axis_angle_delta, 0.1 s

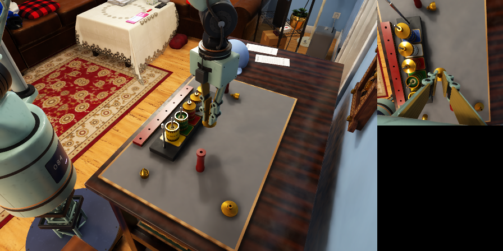R 698 59 127, 1 0 -100, 72 -70 1, 14. Camera 622 -562 707, 0 70 -71, 100 0 0

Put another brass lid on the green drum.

position: -3.6 1.3 3.5; rotation: 0.00 1.00 0.03 0.7; gripper: 0.9
